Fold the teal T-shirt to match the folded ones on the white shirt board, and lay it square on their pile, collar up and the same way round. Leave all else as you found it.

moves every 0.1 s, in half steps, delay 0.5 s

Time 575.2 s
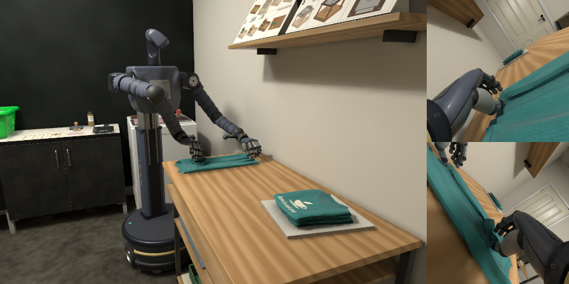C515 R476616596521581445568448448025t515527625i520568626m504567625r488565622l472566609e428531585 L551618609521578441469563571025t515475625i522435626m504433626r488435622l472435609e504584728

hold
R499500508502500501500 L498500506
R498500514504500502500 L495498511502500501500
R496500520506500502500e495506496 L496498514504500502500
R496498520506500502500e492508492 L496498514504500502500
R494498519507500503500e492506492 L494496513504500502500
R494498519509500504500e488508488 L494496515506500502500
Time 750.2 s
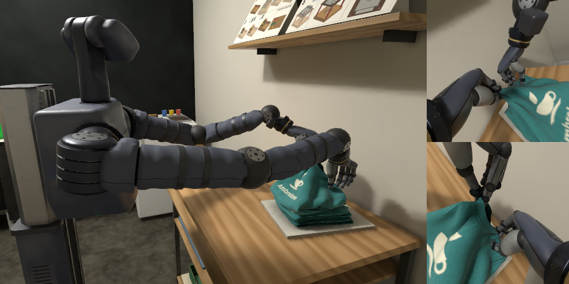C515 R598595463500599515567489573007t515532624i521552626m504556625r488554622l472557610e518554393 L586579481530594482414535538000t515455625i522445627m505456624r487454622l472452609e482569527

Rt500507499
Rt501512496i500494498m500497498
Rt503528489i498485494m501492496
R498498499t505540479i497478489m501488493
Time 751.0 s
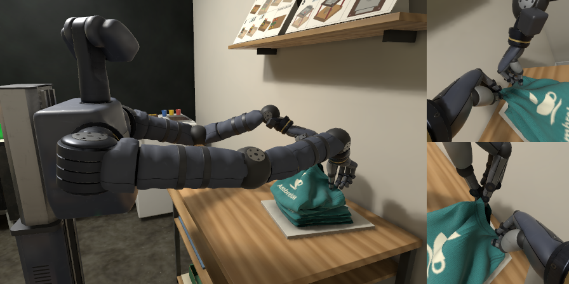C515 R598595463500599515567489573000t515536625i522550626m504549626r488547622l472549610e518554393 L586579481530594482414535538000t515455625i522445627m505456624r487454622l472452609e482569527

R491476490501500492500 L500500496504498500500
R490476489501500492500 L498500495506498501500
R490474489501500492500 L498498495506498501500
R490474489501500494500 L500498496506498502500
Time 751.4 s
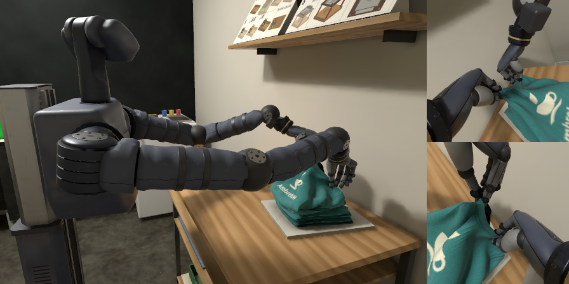C515 R598593463502599514567488573000t515539624i522549625m505550626r488547622l472549610e519555389 L586579481530594483414534538000t515455625i522445627m505456624r487454622l472452609e482568527

R489474491501500494500 L499500497506498502500
R491476490501500492500 L499500497
R491478490501500492500 L498500495504500500500
R491480492501500494500e502490475 L498498495504500500500
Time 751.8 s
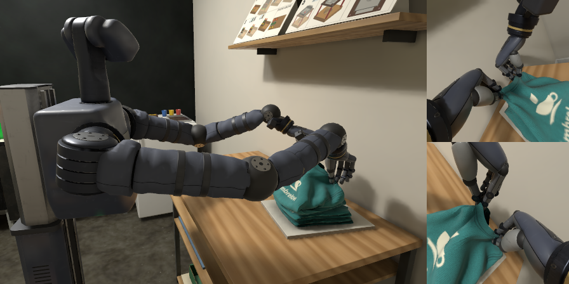C515 R596588461508599515566483573000t515539624i522549625m505550626r488547622l472549610e520557380 L586579480529595487413532538000t515455625i522445627m505456624r487454622l472452609e483568526

R492482492502500496500e501492478 L500498496504498502500
R496486494502500496500 L499500497504498502500
R497492497
hold
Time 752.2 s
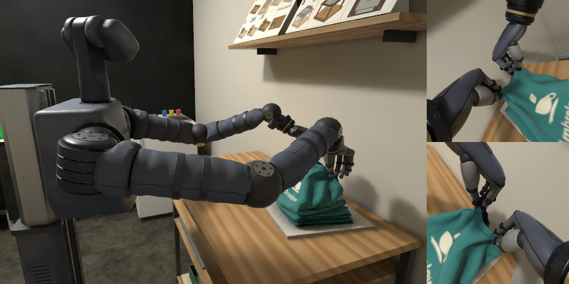C515 R594583458514598516565479573000t515539624i522549625m505550626r488547622l472549610e520557374 L586579479528595491412530538000t515455625i522445627m505456624r487454622l472452609e483567525

hold
R500500500 L500498500
hold
R494494498 L494492498
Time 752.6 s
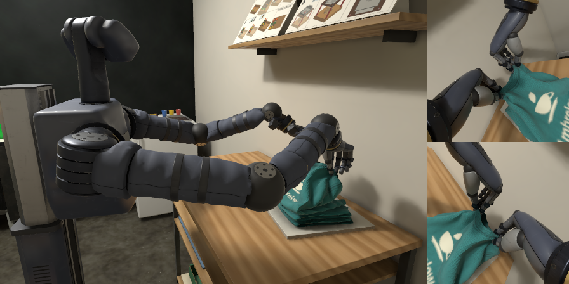C515 R593579457517597517565476573000t515539624i522549625m505550626r488547622l472549610e520556371 L585579479528596494412528538000t515455625i522445627m505456624r487454622l472452609e484566525

R486484496499500497500 L486486496
R479474493 L478478495
R474470491499500497500 L472474494502500501500
R469470491499500497500 L467472495
R465470491499500497500 L465472491502498501500
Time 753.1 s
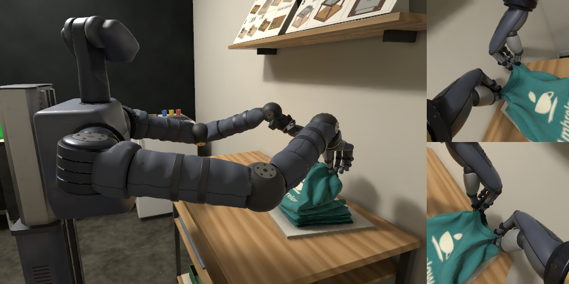C515 R593579457517597516565476573000t515539624i522549625m505550626r488547622l472549610e520556371 L585579479528596494412528538000t515455625i522445627m505456624r487454622l472452609e484566525

R459472489499500497500 L461474490502498501500
R455472487497500497500 L456474490504500502500e489488519
R451474487497500497500 L452478490e486490522
R446476488499500497500 L448480488502500501500
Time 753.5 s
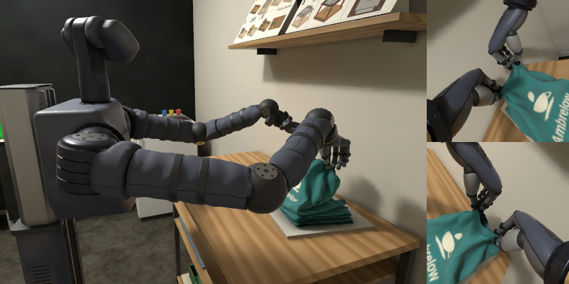C515 R588574455519597516564475573000t515539624i522549625m505550626r488547622l472549610e520554366 L581574478528596495412528539000t515455625i522445627m505456624r487454622l472452609e482565528

R443478486 L445484487
R437480486 L441484485
R433482484 L437488486
R430486485e493492471 L437490486
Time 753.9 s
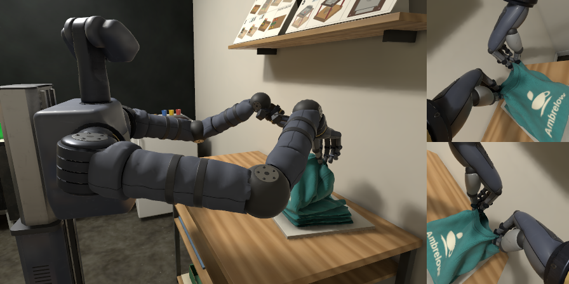C515 R580568453522596514564475573000t515539624i522549625m505550626r488547622l472549610e519553359 L572568475528596497412527539000t515455625i522445627m505456624r487454622l472452609e480563532

R431492488500500500500e492492468 L438494486
R436496487 L442498488500500500500
R441504485 L446506488
R445510487501500498500 L448512488500500500500
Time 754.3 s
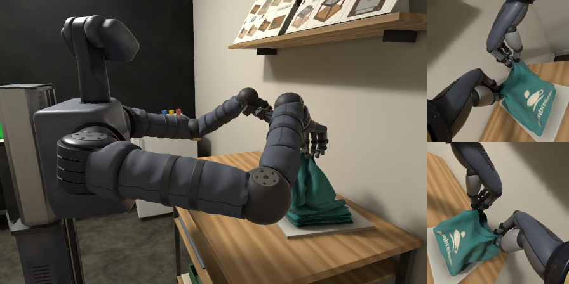C515 R567563450523596514563474573000t515539624i522549625m505550626r488547622l472549610e518552352 L560565473528596497412527539000t515455625i522445627m505456624r487454622l472452609e477564536

R448516488499500497500 L453516488501500498500
R452520490 L456518490
R458522491500500500500 L462522492
R462524492501500498500 L466522492501500498500
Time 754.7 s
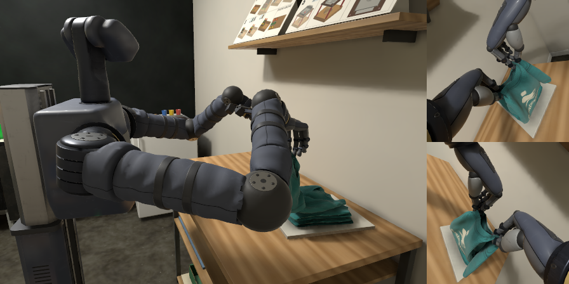C515 R552562447524596515563473573000t515539624i522549625m505550626r488547622l472549610e516552347 L547564470528596497412527538000t515455625i522445627m505456624r487454622l472452609e473565539

R466524494 L469522491
R470522494 L475520493
R480514496 L482514497
R492506499
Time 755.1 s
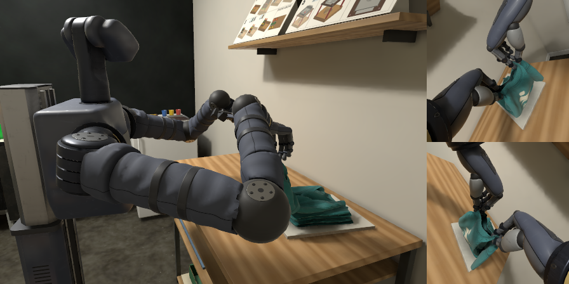C515 R541566444526596515563472572000t515539624i522549625m505550626r488547622l472549610e514554343 L536568468529596498412528538000t515455625i522445627m505456624r487454622l472452609e469568542

hold
hold
R500500500 L500500500
hold
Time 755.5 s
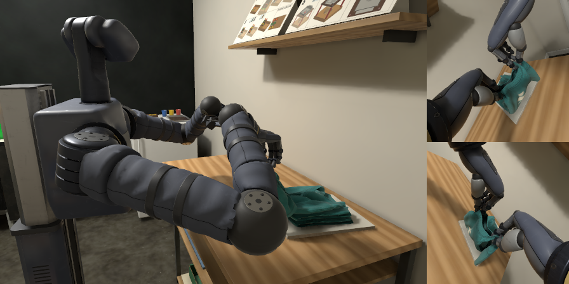C515 R535571443526595515563471572000t515539624i522549625m505550626r488547622l472549610e513557341 L530572466530595498412529539000t515455625i522445627m505456624r487454622l472452609e467571543

L500500500
hold
hold
hold
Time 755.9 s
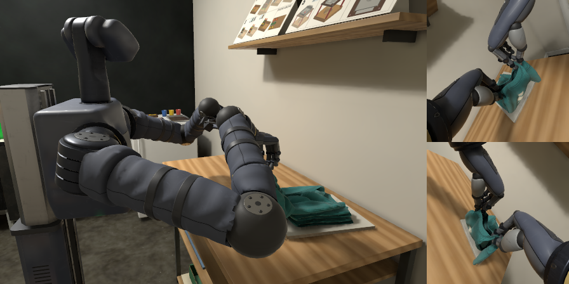C515 R535571443526595515563472572000t515539624i522549625m505550626r488547622l472549610e513557341 L530572466530595498412528539000t515455625i522445627m505456624r487454622l472452609e467571543

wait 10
R503502488 L503502488
R504506476 L506506476
R505510467 L506508470
R505510467 L505510467e519502482
R503512468 L503512468
R502516470 L502514470
R501518472 L501518472
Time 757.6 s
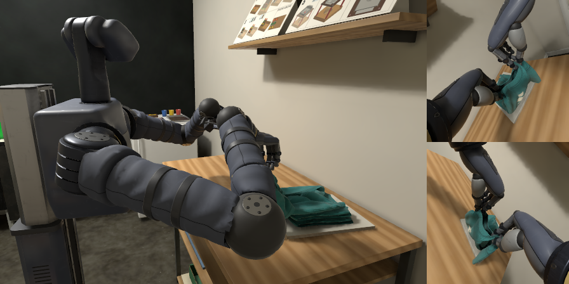C515 R535571441526595515563472572000t515539624i522549625m505550626r488547622l472549610e512558338 L531573464530595498412528539000t515455625i522445627m505456624r487454622l472452609e469571541

R500522476 L500522476
R495524481 L496526483
R490530487 L492528488
R483534493e487510486 L484534491
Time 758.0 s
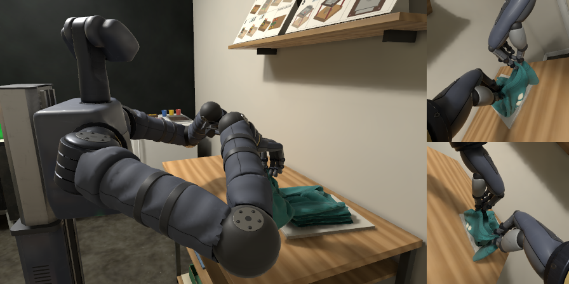C515 R536574434526595515563472572000t515539624i522549625m505550626r488547622l472549610e508559331 L532576457530595498412528539000t515455625i522445627m505456624r487454622l472452609e472572537

R476540494 L476538494
R471542496 L473542497
R470544498 L472542499
R471542503 L473542501
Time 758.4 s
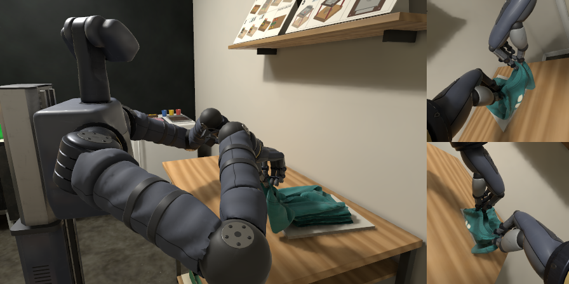C515 R535581429526595515563472572000t515539624i522549625m505550626r488547622l472549610e504561326 L531582453530595498412528539000t515455625i522445627m505456624r487454622l472452609e473576534

R473540506 L476540505
R476540509 L478538510
R477540512 L477536514499500502500
R478538516499500502500 L478536516
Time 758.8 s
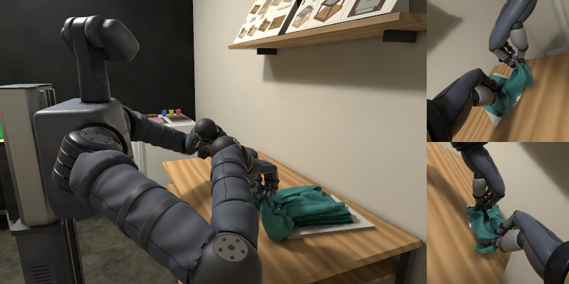C515 R530589429526595515563472572000t515539624i522549625m505550626r488547622l472549610e501565324 L526590452530595498412529539000t515455625i522445627m505456624r487454622l472452609e469581535

R478536516 L479534517
R480536515499500502500 L479534517499500502500
R481534514 L482534516e469502521
R484534513e498518510 L484532513
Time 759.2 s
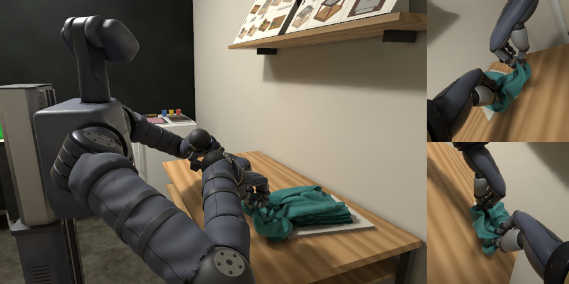C515 R524597430526595515563472572000t515539624i522549625m505550626r488547622l472549610e499571325 L521598454530595498412528538000t515455625i522445627m505456624r487454622l472452609e462586538

R484532511499500502500 L484530513
R485530509 L486528513501500503500
R487528510 L486528511
R489526510 L489526510
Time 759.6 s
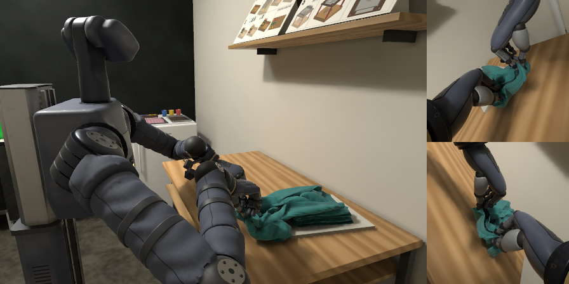C515 R520605434525596514563473573000t515539624i522549625m505550626r488547622l472549610e499577329 L517606458529596497412528538000t515455625i522445627m505456624r487454622l472452609e455587542

R490524509 L490524509
R491522507 L490520509
R491518507499500502500 L492516508499500502500
R494510504 L494510504
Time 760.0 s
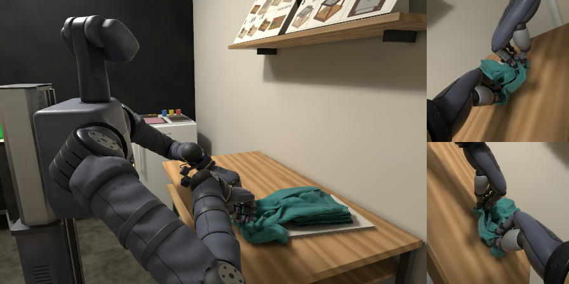C515 R517611436524596514563473573000t515539624i522549625m505550626r488547622l472549610e498581331 L514612460528596498412526539000t515455625i522445627m505456624r487454622l472452609e449588545

hold
L500500500
hold
hold
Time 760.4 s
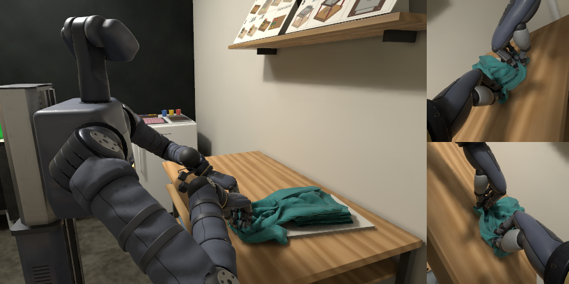C515 R515616438523596514564474573000t515539624i522549625m505550626r488547622l472549610e497585333 L511616462527596497411526539000t515455625i522445627m505456624r487454622l472452609e445589547

hold
R496502498 L496502500
R493504497 L492504499
R488506497 L487506499
R486506496 L486506498
R486506496 L486506498
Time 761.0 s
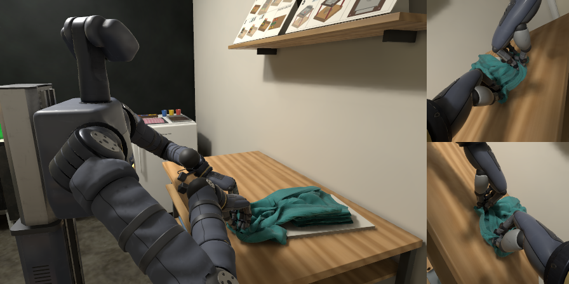C515 R515617438523596514564474573000t515539624i522549625m505550626r488547622l472549610e497585333 L511617462527596497411526539000t515455625i522445627m505456624r487454622l472452609e444589547

R491506496 L488504497
R494504498
hold
hold
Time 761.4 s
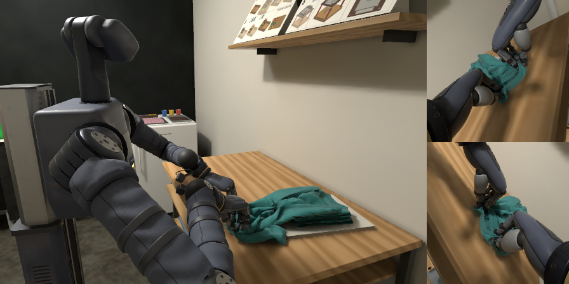C515 R512618437523596514564474573000t515539624i522549625m505550626r488547622l472549610e496586332 L509618462527596497411526539000t515455625i522445627m505456624r487454622l472452609e443590547

hold
Rt505535481i497480490m500489494r500502500l500502500 L500500500t505464480i497524489m500506496r500497500l500498500
Rt502516492i499499499m499501497r499510501l499509501 Lt502486493i498506497m499493500r500489501l499490501
Rt501493499i499514500m498512500r500516500l499520500 Lt500512500i499491499m499477504r498477502l499479501
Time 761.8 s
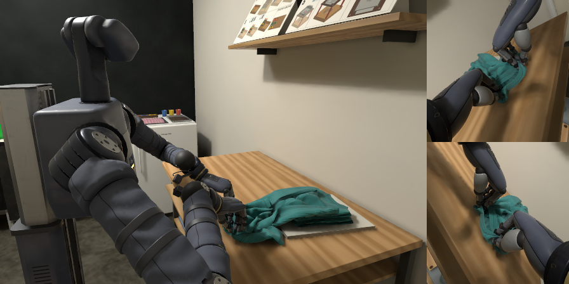C515 R511619437523596514564474573000t515539624i522549625m505550626r488547622l472549610e495587332 L508618462527596497411526539000t515455625i522445627m505456624r487454622l472452609e442590547

Rt500484501i499519501m498515500r500519501l500521500 Lt501521500i499486499m499477502r500480500l500478500
Rt500480502i499519500m499516500r501511499l501514499 Lt501525500i499485498m500481502r501487499l501486499
Rt500487501i500511499m500511499r500509499l501507499 Lt500520499m500491499
Rt500496500i500503499 Lt500507500i500497500l501498500
Rm500502500 Lt500500501
Rt500501500 Li500502500
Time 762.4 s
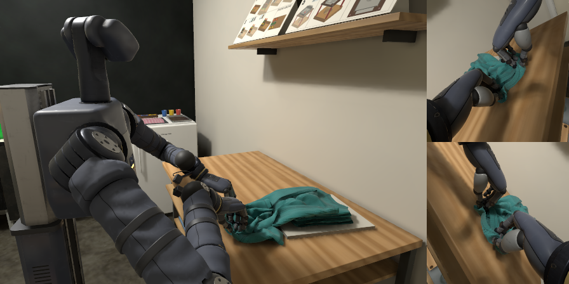C515 R511619437523596514564474573003t515539623i521557626m504557625r487559622l471562610e495587332 L508618462527596497411526539000t514457624i521440626m504443625r486438623l471437610e442590547

hold
Li500501500
hold
hold
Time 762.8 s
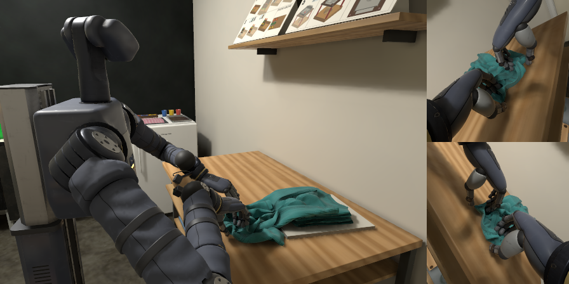C515 R511619437523596514564474573034t515522624i521571625m504571625r487571621l472573609e495587332 L508618462527596497411526539035t515479624i521428625m504430625r488430622l472427609e442590547

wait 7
R494484498 L493484501
R489466495501500503500 L488468502499500502500
R488456493500498504500 L486458503498500504500
R491452492498500504500e522472501 L488454503498500504500
R493450491498502506500 L493452506500500504500
R500450489498502506500 L501452507501498507500
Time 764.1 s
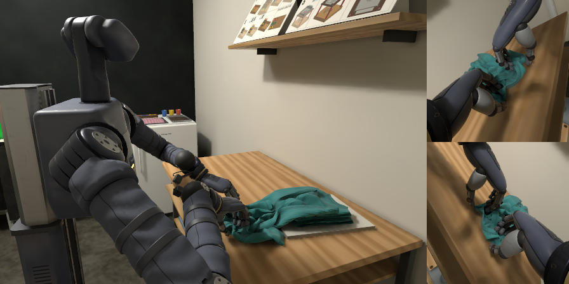C515 R511618437523596514564474573033t515523624i521570625m504571625r487571621l472573609e495586332 L507618462527596497411526538032t515477625i521430626m504429625r488430622l472427610e442590547

R506448487498504506500 L508450508500496509500
R510446487497506507500 L509446510499494508500e534466502
R516444487497506507500 L508442517499494506500
R522444485495504507500 L509442524501494507500
